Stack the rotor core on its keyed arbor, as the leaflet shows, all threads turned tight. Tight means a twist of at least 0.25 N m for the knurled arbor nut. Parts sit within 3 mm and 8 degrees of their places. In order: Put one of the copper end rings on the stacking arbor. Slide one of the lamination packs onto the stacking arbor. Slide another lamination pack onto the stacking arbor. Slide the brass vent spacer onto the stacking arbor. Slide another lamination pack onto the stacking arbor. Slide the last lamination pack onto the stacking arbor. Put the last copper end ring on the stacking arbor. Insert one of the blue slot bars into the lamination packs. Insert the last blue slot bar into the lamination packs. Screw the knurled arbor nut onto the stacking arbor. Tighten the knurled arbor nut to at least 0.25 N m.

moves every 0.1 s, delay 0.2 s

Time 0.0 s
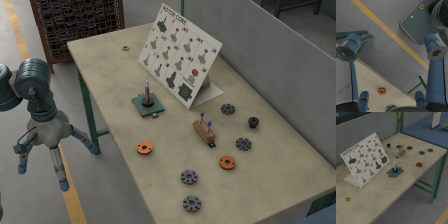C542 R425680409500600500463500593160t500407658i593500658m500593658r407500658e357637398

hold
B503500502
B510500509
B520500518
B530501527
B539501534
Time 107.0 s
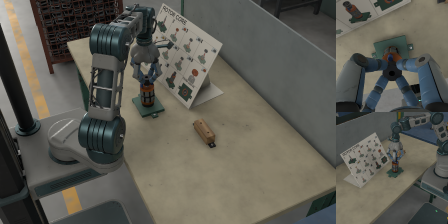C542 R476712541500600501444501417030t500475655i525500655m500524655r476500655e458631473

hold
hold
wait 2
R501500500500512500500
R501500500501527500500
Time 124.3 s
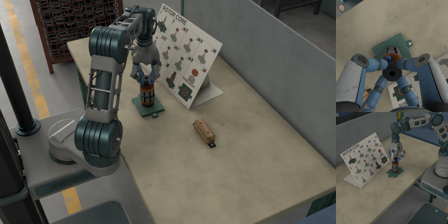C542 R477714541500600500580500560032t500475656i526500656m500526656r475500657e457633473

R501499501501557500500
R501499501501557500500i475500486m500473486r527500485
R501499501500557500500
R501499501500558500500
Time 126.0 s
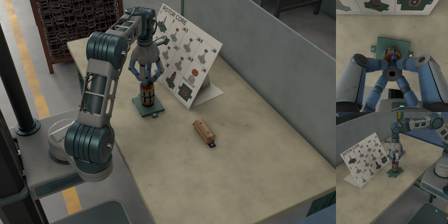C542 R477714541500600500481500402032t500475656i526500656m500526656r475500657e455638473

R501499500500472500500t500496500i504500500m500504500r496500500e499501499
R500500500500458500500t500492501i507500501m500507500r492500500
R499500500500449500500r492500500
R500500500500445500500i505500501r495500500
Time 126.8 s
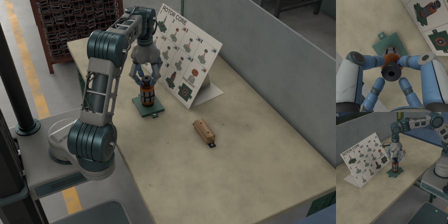C542 R477713541500600500573500431050t500466657i534500657m500535657r465500657e456636473

R500500500500444499500
R500500500499444499500
R500500500499444500500
R500500500500444500500
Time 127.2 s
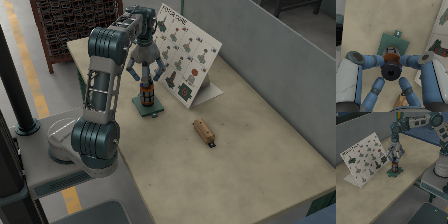C542 R477713541500600501600500498051t500465657i535500657m500535657r465500657e456634473

R500500500500444500500e500500500
R500499500500444500500
R499500500500444500500
R500500500500444499500
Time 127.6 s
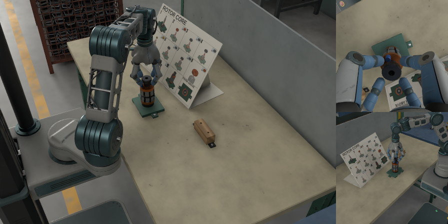C542 R477713541500600501560500580051t500465657i535500657m500535657r465500657e457633473

R500500500500444499500
R500500500499444499500e500500501
R500500500499444500500
R500500500500444500500
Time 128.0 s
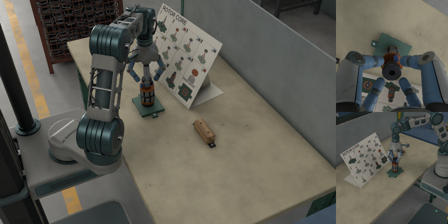C542 R477713541500600501481499598051t500465657i535500657m500535657r465500657e458632473

R500500500500444500500
R499500500500444499500
R500500500500444499500
R500499500500444499500e499500501
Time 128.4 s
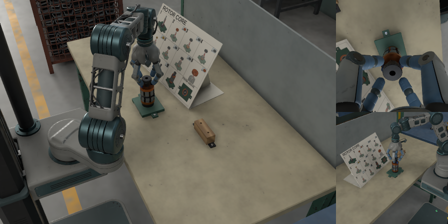C542 R477713541500600500414500552051t500465657i535500657m500535657r465500657e458631473

R500500500500444500500
R500500500500451500500
R500500500500460500500
R500500500500476500500
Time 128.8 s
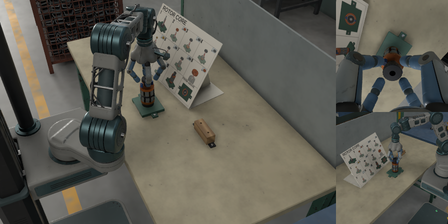C542 R477713541500600500404500471051t500465657i535500657m500535657r465500657e458631473

R500499500500491499500
hold
R500500500500500500500
hold
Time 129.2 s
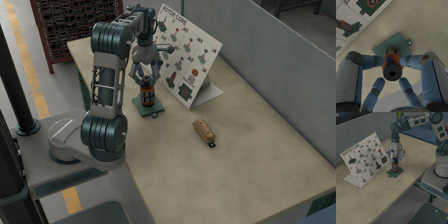C542 R477713541500600500423500437051t500465657i535500657m500535657r465500657e459630473

hold
R500500500500502500500t500502500i497500500m500498500r503500500
R500500500500503500500t500509500i495500500m500491500r509500500
R500500500500504500500t500504500m500495500r504500500
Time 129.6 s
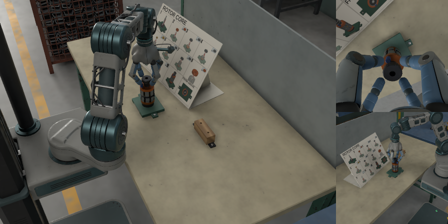C542 R477713541500600500423500436051t500465657i535500657m500535657r465500657e459630473

R500500500500505500500t500504500i495500500m500496500r504500500
R500500500500512500500t500503500i495500500m500497500r504500500
R500500500500521500500t500503499i495500498m500495498r506500498
R500500500500536500500t500512495i482500492m500481492r519500492e498504499
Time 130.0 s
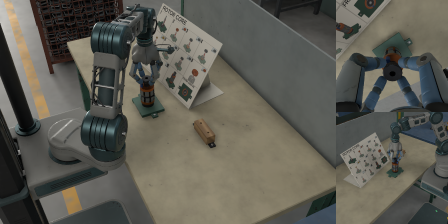C542 R477713541500600500419500441040t500471657i530500657m500529657r470500657e459630474

R500500500500550500500t500517491i473500485m500472485r528500485
R500499500500556500500t500518491i471500484m500470484r529500484
R500499500500557500500t500518491i470500483m500469483r530500483
R500499500500557500500t500519490i469500481m500468481r531500481
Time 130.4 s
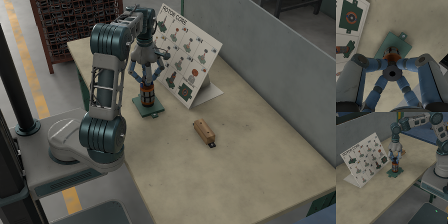C542 R477714541500600500401500488033t500475656i526500656m500527656r474500656e458631473

R499499500501557500500m500467481r532500481e498503499
R500499500501557500500
R500499501500557500500i468500481
R500499501500557501500
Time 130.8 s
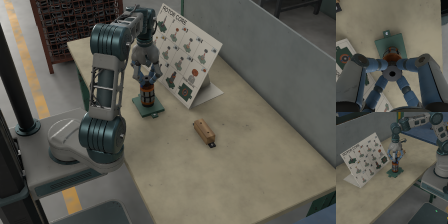C542 R477714541500600500425500567032t500475655i526500656m500526656r475500656e458632473

R500499501500557500500
R500499501500557500500e498504500
R500499501500557500500
R500499501501557500500
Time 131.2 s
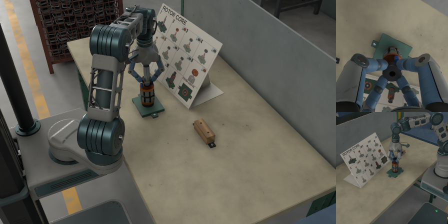C542 R477714541500600500501500600032t500475655i525500656m500526656r475500656e458632473

R500499501501557500500
R500499501501557500500e498503499
R501499501500557500500
R501499501501557501500
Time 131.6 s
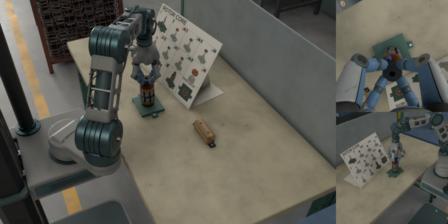C542 R477714541501600500576500565032t500475655i525500656m500526656r475500656e457633473

R501499501501557500500
R501499501501557500500e498504500
R501499501500558500500
R501499500501558500500
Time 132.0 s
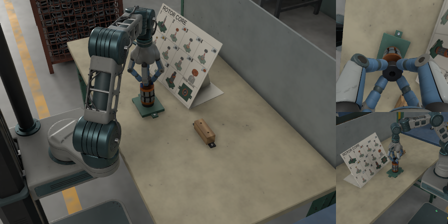C542 R476714541500600500599500487032t500475655i525500656m500526656r475500656e457634473

R501499500501557500500
R501499500501557500500e498504499
R501499500500556500500
R501499500500548500500
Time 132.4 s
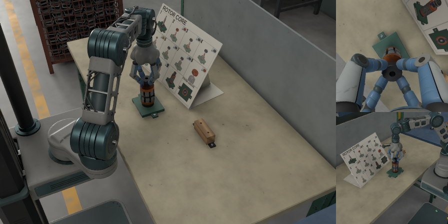C542 R476714541500600500555500417032t500475655i525500656m500526656r475500656e456635473

R501499500500537500500e496507499
R500499500501521500500m500467480r532500480
R500499500501508500500
hold
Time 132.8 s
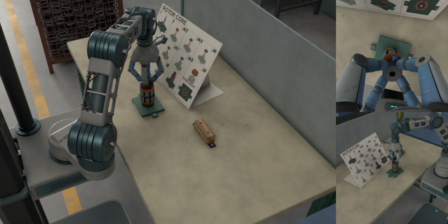C542 R477714541500600500488500401032t500475655i525500656m500526656r475500656e455638473

hold
R500499500500498499500t500515493i475500487m500474486r525500486
R500499500500495500500t500505498i491500496m500491496r509500496
R501499500500483500500t500499500i501500500m500501500r499500500
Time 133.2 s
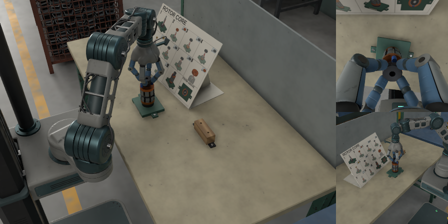C542 R477714541500600500481500402032t500475655i525500656m500526656r475500656e455638473

R501499500500469500500t500497500i503500500m500503500r497500500
R500499499500457500500t500495500i505500500m500504500r496500500
R500500499500448500500t500492501i507500500m500506500r493500500
R500500500500444500500i506500501m500506501r493500501
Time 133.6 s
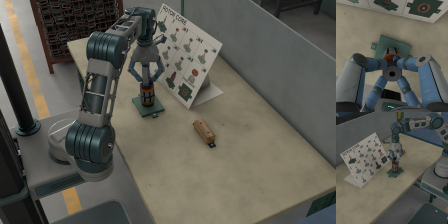C542 R477714541500600500499500400035t500474656i527500656m500528656r473500656e455638473

R500500500500444500500t500496501i504500501
R500500500500444500500t500498501
R500500500500444499500i502500501
R500500500500444499500
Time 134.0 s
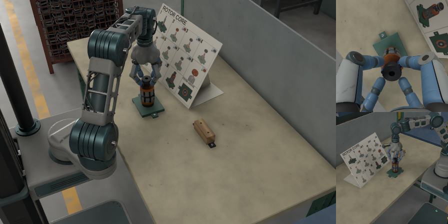C542 R477714541500600500576500435049t500466656i534500657m500534657r466500657e456636473

R500500500500444500500
R500499500499444500500e500500501
R500500500499444500500
R499500500500443500500
